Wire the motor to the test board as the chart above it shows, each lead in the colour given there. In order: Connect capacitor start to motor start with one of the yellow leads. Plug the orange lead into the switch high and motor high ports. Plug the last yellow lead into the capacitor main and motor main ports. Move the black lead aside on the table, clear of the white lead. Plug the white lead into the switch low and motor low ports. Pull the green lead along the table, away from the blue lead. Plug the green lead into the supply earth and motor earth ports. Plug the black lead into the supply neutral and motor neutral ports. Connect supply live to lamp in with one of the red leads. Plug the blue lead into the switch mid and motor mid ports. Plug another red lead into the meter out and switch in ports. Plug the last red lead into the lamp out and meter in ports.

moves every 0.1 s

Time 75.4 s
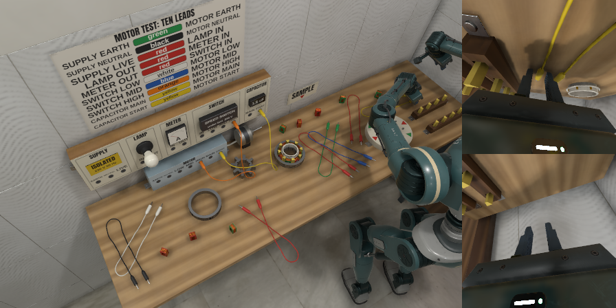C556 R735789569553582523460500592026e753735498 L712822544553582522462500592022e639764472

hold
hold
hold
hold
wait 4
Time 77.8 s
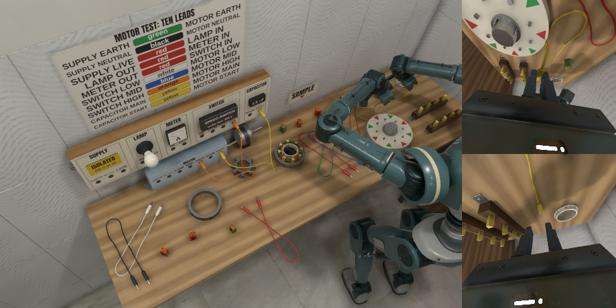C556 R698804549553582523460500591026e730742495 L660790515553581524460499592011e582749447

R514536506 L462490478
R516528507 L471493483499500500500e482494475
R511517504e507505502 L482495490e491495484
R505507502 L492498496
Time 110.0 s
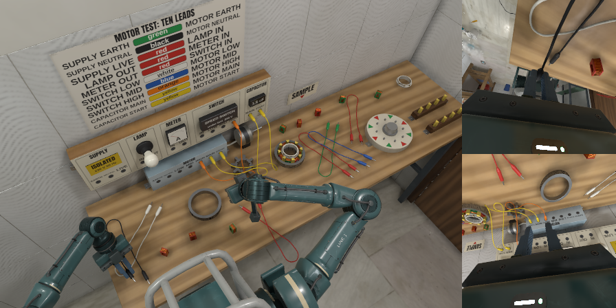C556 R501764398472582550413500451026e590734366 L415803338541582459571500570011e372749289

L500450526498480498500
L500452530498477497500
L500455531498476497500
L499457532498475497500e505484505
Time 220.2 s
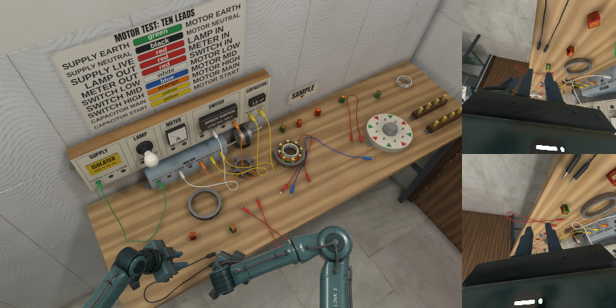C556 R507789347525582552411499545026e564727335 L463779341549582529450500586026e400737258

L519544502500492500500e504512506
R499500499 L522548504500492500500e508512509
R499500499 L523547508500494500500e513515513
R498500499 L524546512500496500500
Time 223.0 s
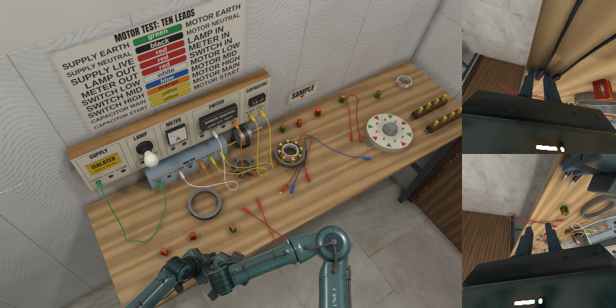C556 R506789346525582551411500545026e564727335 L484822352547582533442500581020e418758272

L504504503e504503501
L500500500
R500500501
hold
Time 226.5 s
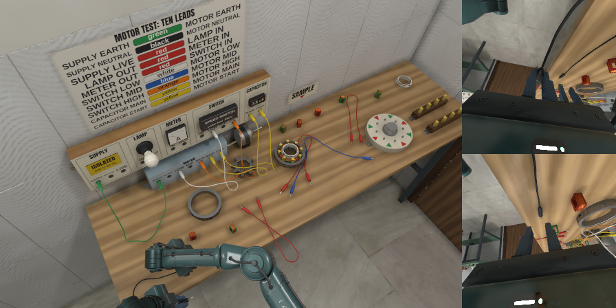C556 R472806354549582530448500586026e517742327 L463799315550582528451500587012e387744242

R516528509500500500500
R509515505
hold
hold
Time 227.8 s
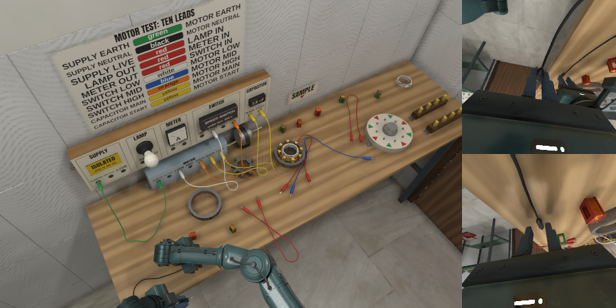C556 R476817358552582524459500591026e517749327 L463799315550582528451500587012e387744242

R499504502500505500500
R501505502500504500500
R502505503500503500500
R502504503500502500500 L500500500
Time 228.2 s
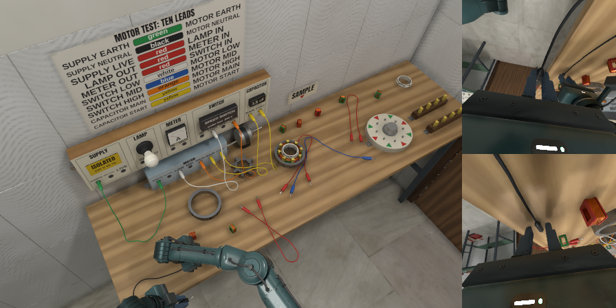C556 R476819359553582520464500593026e516750326 L463799315550582528451500587012e387744242

R502504502500502500500
R503504501
R504504501
R504503501
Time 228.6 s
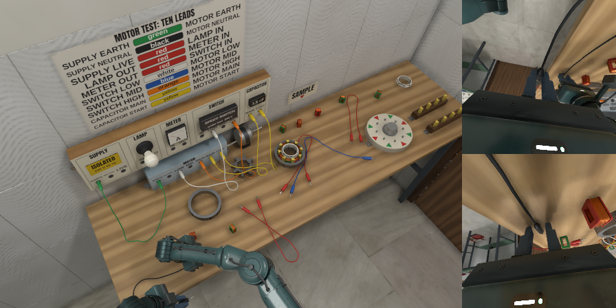C556 R478821359554582520466500594026e516752326 L463799315550582528451500587012e387744242

R504503501
R504503502
R504504502
R504504501
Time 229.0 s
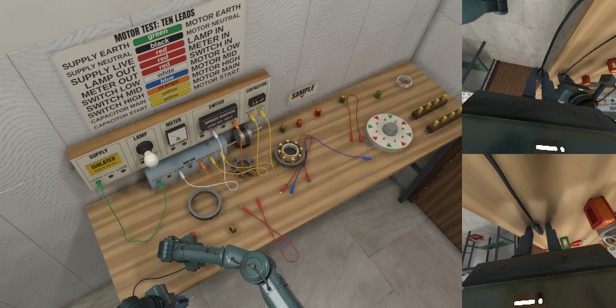C556 R479821360553582520465500594026e517752327 L463799315550582529451500587012e387744242

R500500500
hold
hold
hold
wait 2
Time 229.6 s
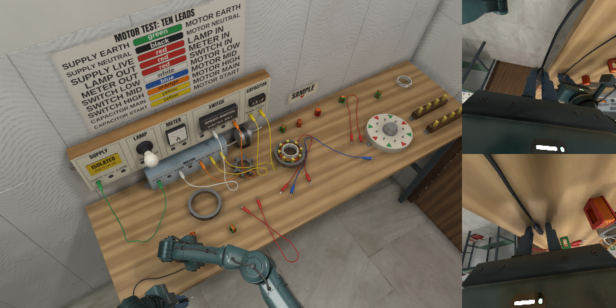C556 R479821360554582520466500594026e517752327 L463799315550582528451500587012e387744242

R500500500500500500474
hold
hold
hold
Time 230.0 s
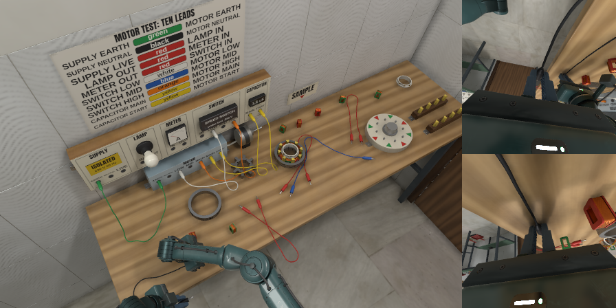C556 R479821360554582520466500594012e517752327 L463799315550582528451500587012e387744242

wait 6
R500495500 L500498500
R500485500 L500495500
R500471500 L500489500
R500458499500499500500 L499482500500499500500
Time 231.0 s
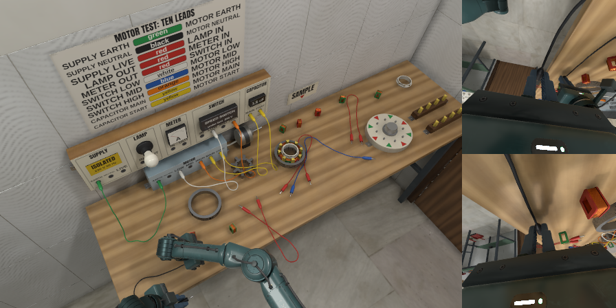C556 R479815360554582520465500594012e518748328 L463797315550582528451500587012e387743242

R499450500500497500500 L497475501500497500500
R499448500500494500500e506463500 L495469502500494500500
R498448499500492499500e504459496 L493464502500493500500
R498448499500491499500e503459493 L492461502500492500500
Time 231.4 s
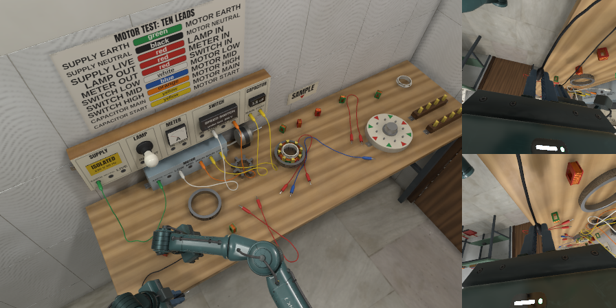C556 R478793359552582524458500591012e521733328 L461784315548582532444500583012e387737239

R497448499500491499500e504461491 L491460503500491500500
R497448499500490500500e504461489 L489460503500490500500
R498449499499487500500e507462488 L486460503500488500500
R499450500499484499500e512467489 L481460502500485500500
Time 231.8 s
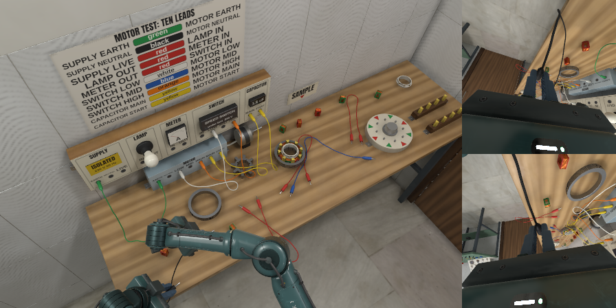C556 R477771359547582532443500582012e524717324 L456767317542582539432500574012e387729236

R501455502500481500500e517471493 L474464502500482500500
R503465503500478500500 L468472501500480500500
R504477504500477500500 L465482500500479500500
R505488505500477500500 L463490499500479500500e495494478
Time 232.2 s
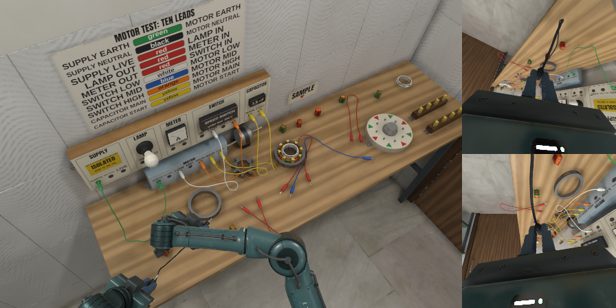C556 R478755360534582546420500561012e533707322 L443755317530582549414500551012e386723228

R506494505499477499500 L462495498500479500500e497494480
R504496503499476499500 L464496499500478500500
R500497500500476500500 L468497501500478500500
R495498498500477501500e522497502 L472497503500479500500
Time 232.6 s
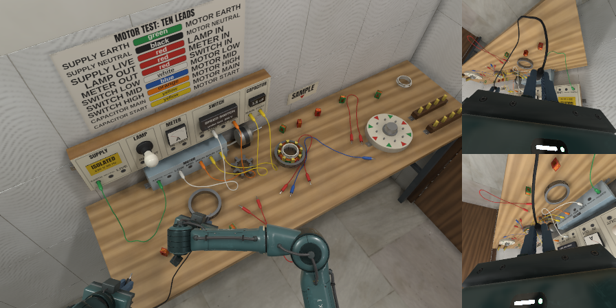C556 R479753361517582555404500529012e545705324 L428753316513582556402500522012e384721221

R491498496499477500500e518501503 L476497505500479500500
R486497493499476500500e513505505 L481497507500478501500
R482498490500476500500 L486497509500478501500
R479498488500477500500 L489497511500479500500
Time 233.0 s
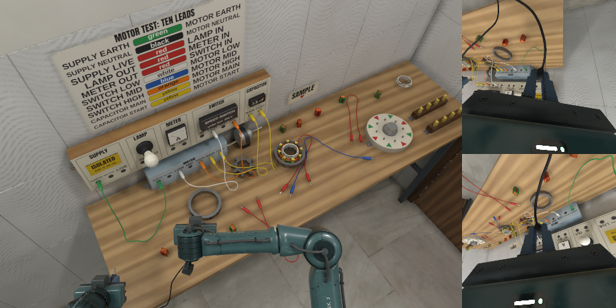C556 R474752358497582557400500494012e551706326 L419751319494582557401500489012e386717222

R476497487500477500500 L491497511500479500500
R475497486499476500500 L492497512500479500500e513485518
R478498486499478500500 L494497511500480500500
R483499489500483501500 L495497508500485500500
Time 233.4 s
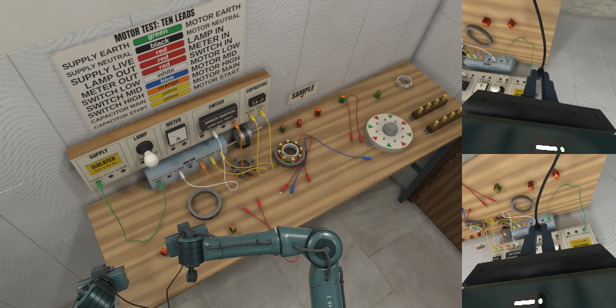C556 R464750353478582553408500461012e551707327 L415750324477582552408500460012e391711230

R488499493500489501500 L497498505500490500500
R494499497500495500500
L500500501
hold
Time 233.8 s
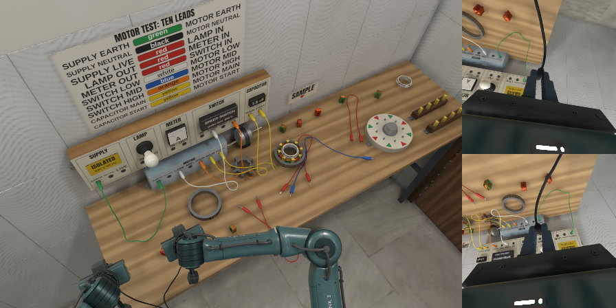C556 R460750351472582551413500452012e551708327 L415750326472582550412500452012e393710232

hold
hold
hold
hold
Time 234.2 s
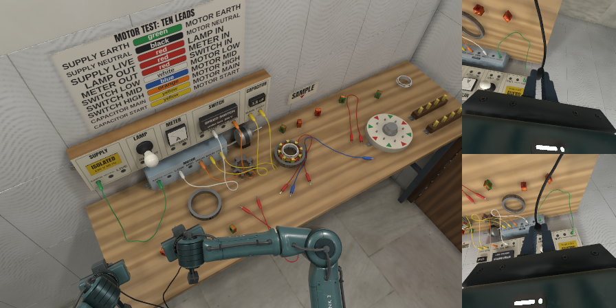C556 R461750351472582551412500452012e551708327 L415750326472582550412500452012e393710232

hold
hold
B503499500
B512495500
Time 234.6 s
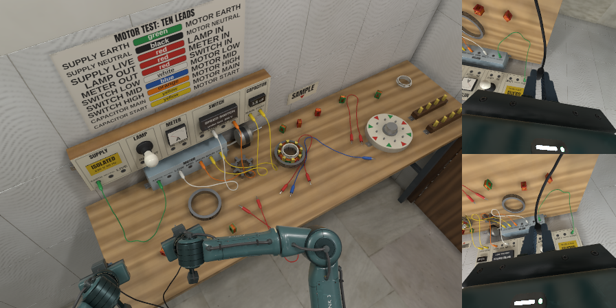C556 R460750351472582551412500452012e551708328 L415750326472582550412500452012e393710233

B524490501
B537484502
B547480502
B553477501
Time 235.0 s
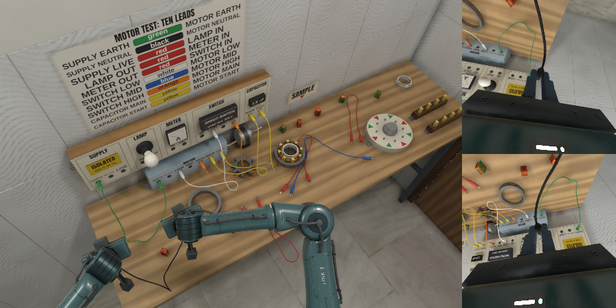C556 R458750369472582551413500451012e549708343 L412750344472582550413500452012e391710248

B556476502
B557476502
B553478502
B547480501
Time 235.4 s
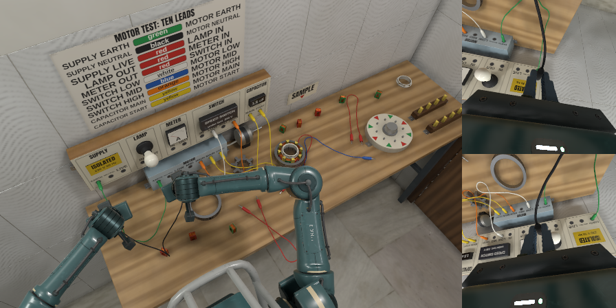C556 R455750395472582550413500451012e546708369 L409750369472582550413500451012e389710273

B538484501
B528488501
R500499498 B515494501
hold
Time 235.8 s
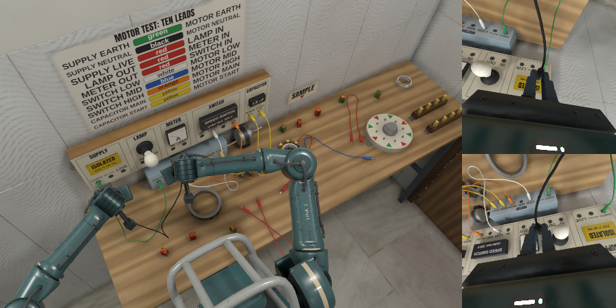C556 R453750406472582550413500451012e544708383 L408750381472582549413500451012e387710287

hold
L500499498
hold
hold
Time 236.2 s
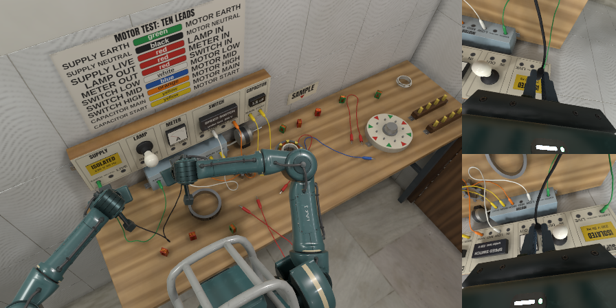C556 R453750405472582550413500451012e544708383 L408750379472582550413500451012e387710286

hold
hold
hold
hold
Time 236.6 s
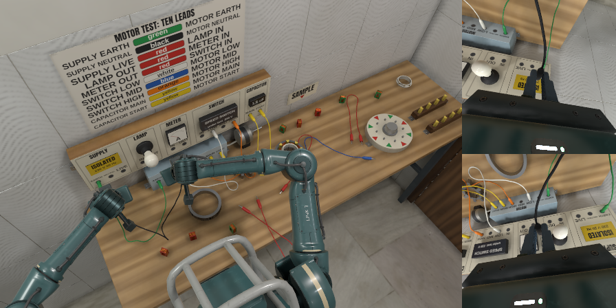C556 R453750405472582550413500451012e544708383 L408750380472582550413500451012e387710286

hold
hold
hold
hold
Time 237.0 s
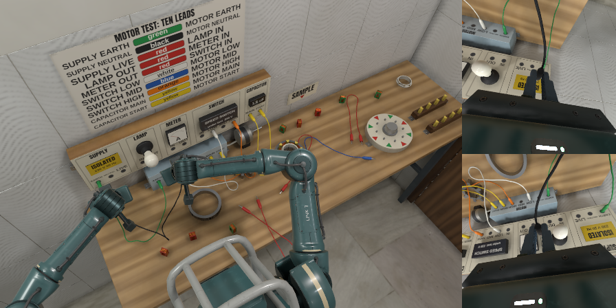C556 R453750405472582550413500451012e544708383 L408750380472582550413500451012e387710286

hold
hold
hold
hold
hold
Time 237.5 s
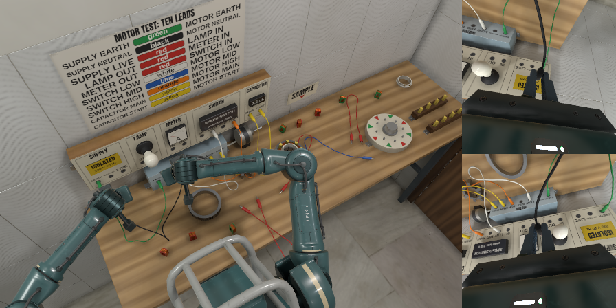C556 R453750405472582550413500451012e544708383 L408750380472582550413500451012e387710286

R499510499 L502501508
R497522499 L504503516500499499500
R496536504499500501500 L501509521
R494544508 L495514521
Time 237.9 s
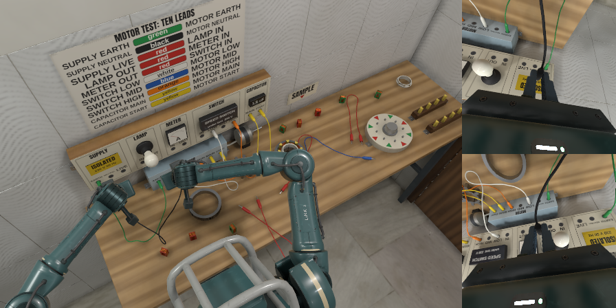C556 R452759406472582550413500451012e543712385 L408752385472582549413500450012e389711291

R494548510e493519508 L491516519
R493548510e491519507 L490518518
R493546512e490521507 L490519518
R492546514e489525507 L491521518
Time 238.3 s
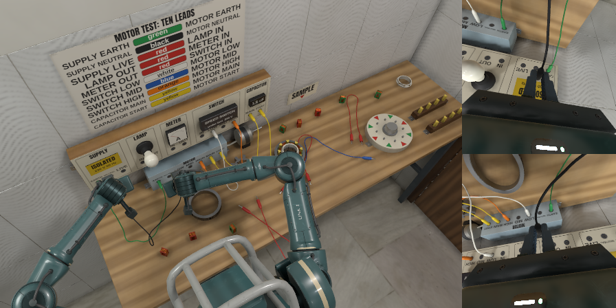C556 R449779410472582550413499451012e539721388 L404759393472582549413501450012e390715297

R490545517500500501500e486524505 L491523518
R489544519 L490525517
R487542522 L490526517
R487539523 L490527517
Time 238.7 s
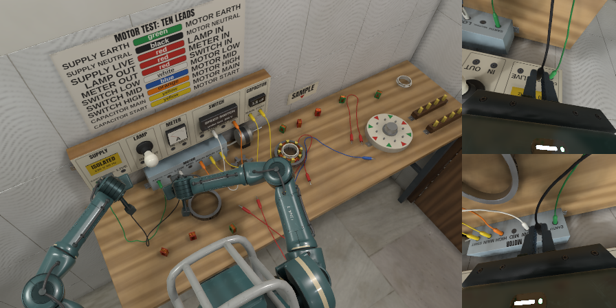C556 R445799419471582550413499451012e533732390 L400770401472582549413501450012e391721302

R489532519 L492523515e504510511
R492523514 L494516510
R496511507 L497507504
R498503502
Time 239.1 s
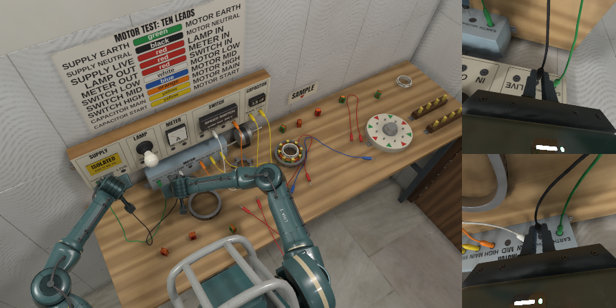C556 R441809425471582550413499451012e528740390 L397777405472582549413501450012e392725306

L501500500
L501500500
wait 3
R500499500
hold
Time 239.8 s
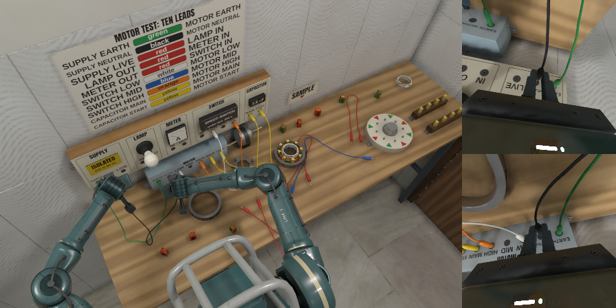C556 R441809425471582550413499451012e528740390 L398777405472582550413501450012e392725306

hold
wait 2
R500501503 L499499502
R500502505 L498499503
R500502505 L498500504
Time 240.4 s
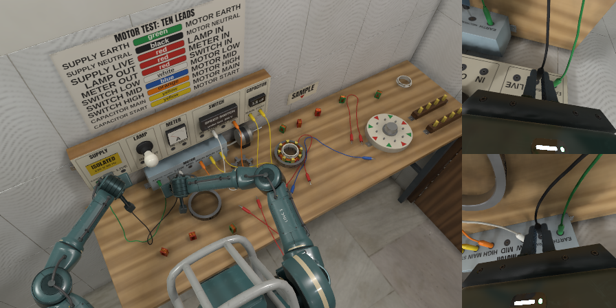C556 R441809426471582550413499451012e528740390 L397777406472582550413501450012e392725306

R499501504 L498501504
R499500504 L497500504
R498500505 L497500505
R498500505 L497500505
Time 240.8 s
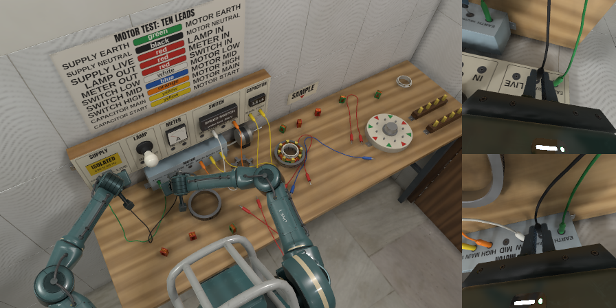C556 R440809428471582550413499451012e527741390 L396777408472582550413501450012e393726308

R497500504500501500500 L498500504
R498500505 L498500504
R498500505 L497500505
R498500506 L497500505
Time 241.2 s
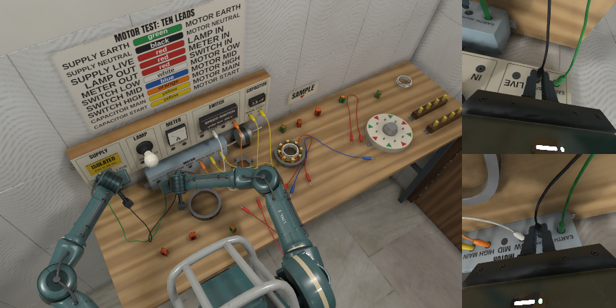C556 R439809429472582550412499452012e526742389 L395777409472583549413501450012e394726309

R497500507 L496500506501500500500
R497500508 L495500507
R497500507e495498498 L496500506
R497500508501500500500 L496500506
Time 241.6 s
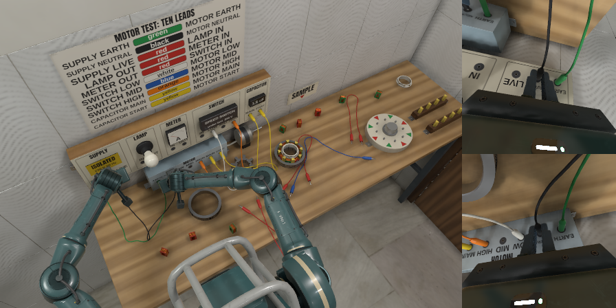C556 R439809430472582549412499452012e524742389 L395777411473583549413501450012e395727310

R496500510 L495500508
R495500511 L494500509
R494500512 L494500510
R499502502500500500500 L499502502500500500500
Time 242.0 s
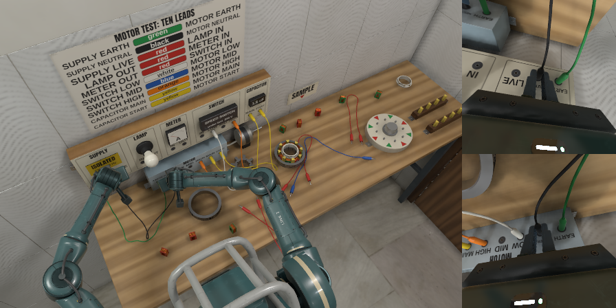C556 R438809432473583549412500452012e523742388 L394777412473583549413501450012e396728312

R500501500501500501500 L500501499501500500500
R501501499
hold
hold
hold
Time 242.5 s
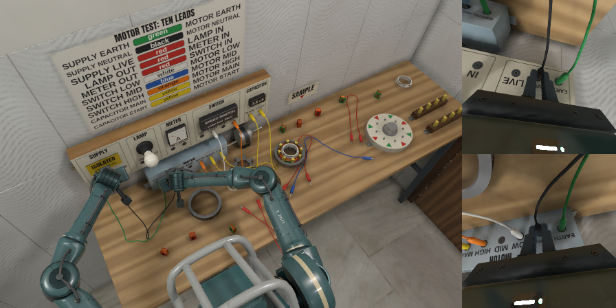C556 R438809432472582550413499451011e524742389 L394777412473582550413501450012e395728311

R501500499 L500500499501499501500
R502500498 L500500498
L500499498500500500500
hold
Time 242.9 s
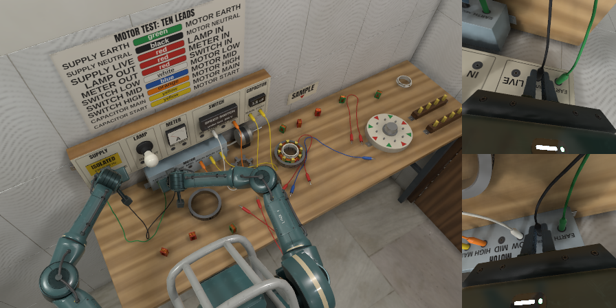C556 R438809432471582550413499451011e524742389 L394777412473582550413501450012e394728310

hold
R500499499500500500500 L500499499500500500500
hold
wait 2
R500500500 L500500500
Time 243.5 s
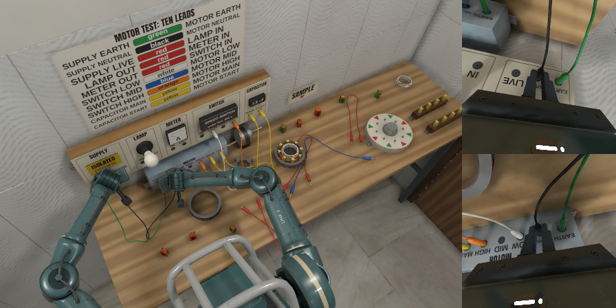C556 R438809432471582550413499451011e524742389 L394777412473582550413501451012e394728310

hold
hold
hold
R500500500500500500514 L500500499500500500514
hold
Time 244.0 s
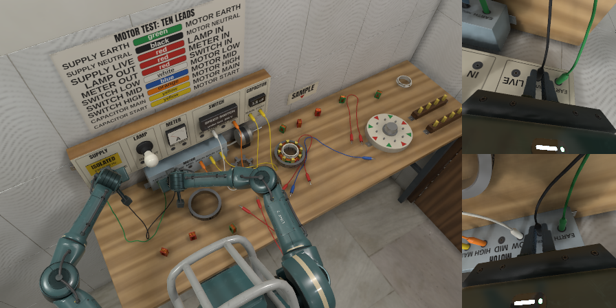C556 R438810432471582550413499451016e524742389 L394777412473582550413501450013e394728310

hold
hold
hold
hold
hold
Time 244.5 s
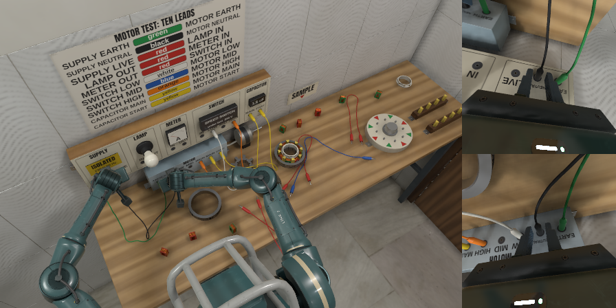C556 R438809432471582550413499451025e524742389 L394777412473582550413501450026e394728310

R502496497 L502494496
R505491492 L505485490500499500500
R507484488 L510474481
R508479486 L515467473
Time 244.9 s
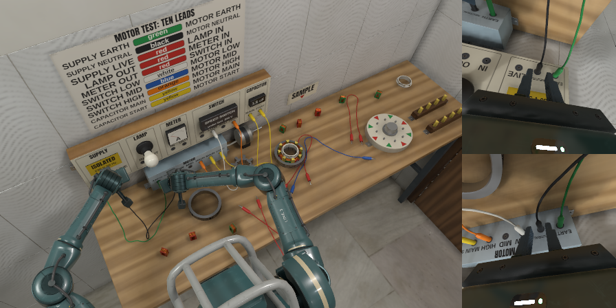C556 R440805428471582550413499451025e527739390 L397770406472582550414501450026e393724307

R509476484 L519470466499500500500e492477476
R510476482500501499500 L522478460
R511478480 L524488458499505500500
R512481479e512482499 L525495461499513500500
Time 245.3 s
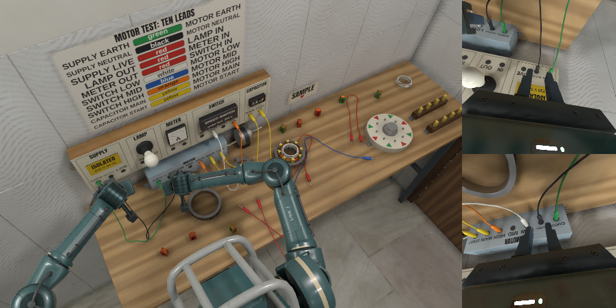C556 R445795420472582550412499452025e533732390 L407761389475582551411501454026e388717295

R513483478 L523499469498521500500
R513485477 L520502478498527500500
R513485478500498499500 L518503485498530500500
R513485479499495498500 L516504489498530500500e490511485
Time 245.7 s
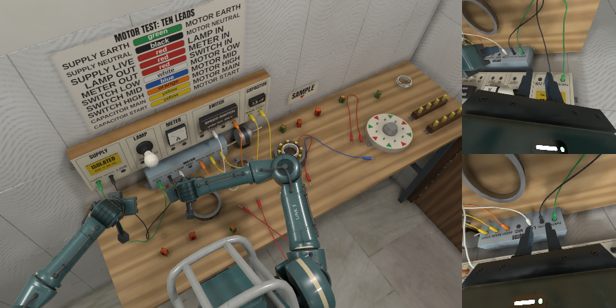C556 R450788410471582550413500450025e538726390 L415762381496583556400500492026e382720285

R512485483497493498500 L514504490498530500500e492511488
R509487488496491498500 L513504491498530500500e492514491
R506488493496490497500 L512505491498531500500e494514496
R504489496496490497500 L512505492499531500500e496512499
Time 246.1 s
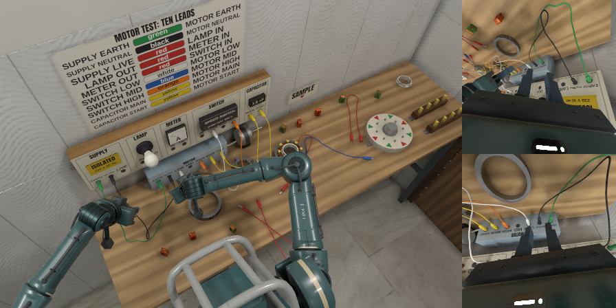C556 R454782405468585541421500439025e545723390 L421763377520584550407500537026e379725281

R504491498496490497500 L511504492499530500500
R504491499497490497500 L510504492499530501500
R504492500497489497500 L510504492499530501500
R503492500497489497500 L510505492499531501500
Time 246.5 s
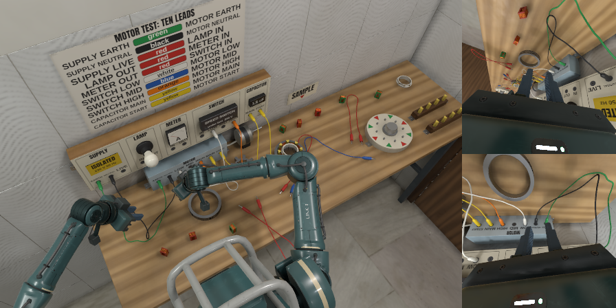C556 R456778405466588532432500427025e549723390 L425765373539585535432501573026e378730283

R503492501497490497500 L510505492499530501500
R503492501497490497500 L509504492499530501500e505504515
R503492501497490496500 L508504491500530501500
R503493501497490496500 L507504491500530502500
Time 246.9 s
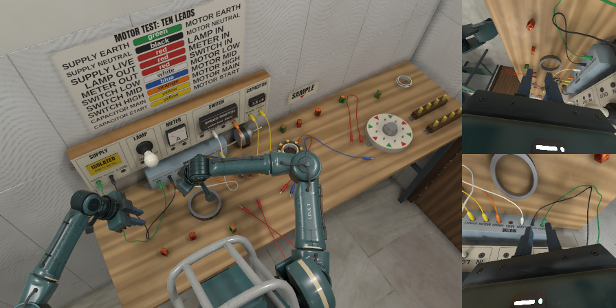C556 R457775405466591523444500417025e551723390 L429767369549586515471500596026e380733290

R503493501498490496500 L507505491500531502500
R504492502498490496500e500497499 L507504492500530501500
R504492501498490496500e499496499 L507505491499530501500
R503492501498490496500 L506504491500530502500
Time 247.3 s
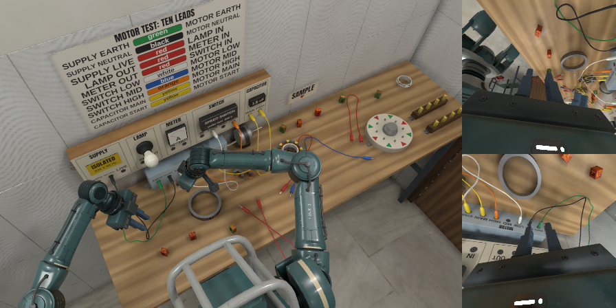C556 R459771406469594516457501410025e551722389 L432769366549587492516501599026e384735298

R503492501498490496500 L506504492500530502500
R503492502498490496500 L505505492500530501500e513499519
R503492502498490496500 L505505492501530501500e512498516
R504492501499490496500 L504504492501530501500e512499515
